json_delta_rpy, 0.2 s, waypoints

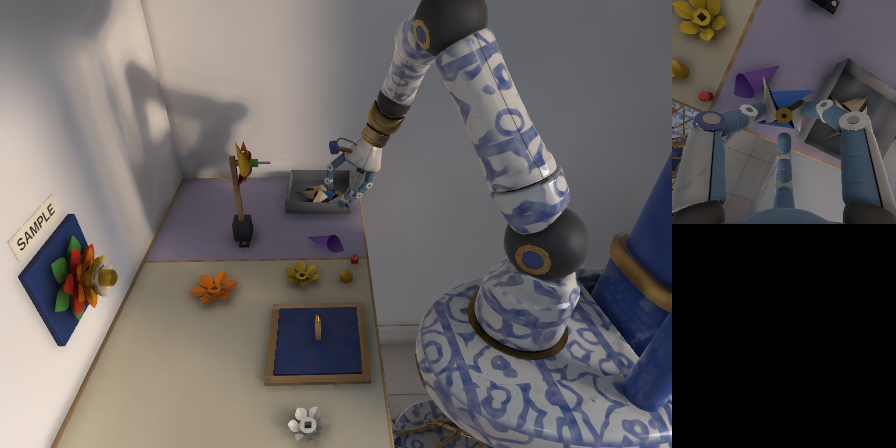R 310 -403 97, 44 4 -90, -10 -99 -9, 44, tips 0 -32 146, 28 16 147, -23 14 146. Base. Camera 413 467 660, -8 -80 -59, -100 10 0

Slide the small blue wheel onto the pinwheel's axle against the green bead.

{"arm": {"position": {"x": 9.9, "y": 2.0, "z": 12.1}, "rotation": {"roll": 1.9, "pitch": -8.5, "yaw": -2.6}, "grip": 0.21, "thumb": {"thumb_x": 0.0, "thumb_y": 3.2, "thumb_z": -0.7}, "index": {"index_x": -3.5, "index_y": -3.7, "index_z": -1.1}, "middle": {"middle_x": 0.3, "middle_y": -0.1, "middle_z": -0.1}}, "base": {"forward": 0.0, "left": -0.2, "turn_left": 0.0}}
